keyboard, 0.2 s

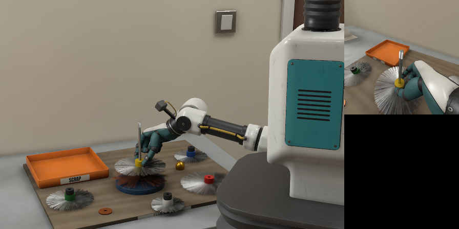R -91 615 1533, -44 85 -29, -55 0 83, 13, tips 15 27 124, 15 68 125, 7 43 68, -10 41 60, -21 41 54. Base. Camera 1468, 0 29 96, 100 0 0

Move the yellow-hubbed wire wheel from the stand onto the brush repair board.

> r30 x13
